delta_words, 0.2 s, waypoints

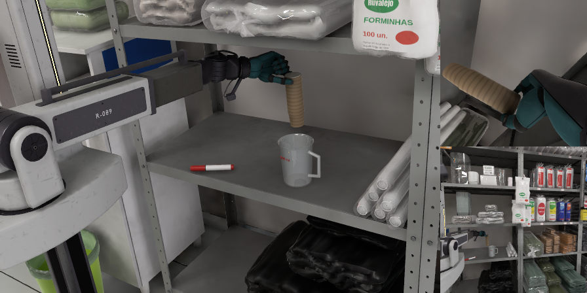R 155 515 1464, 88 24 -42, 43 0 90, 23, tips 15 15 122, 15 74 123, 7 31 71, -8 28 65, -17 31 57. Camera 1400, -5 44 90, 99 11 0

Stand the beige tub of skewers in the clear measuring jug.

R left 6 up 25 near 48 cw 2 close 15t500515498i502485498m500500499r500500499l501500501
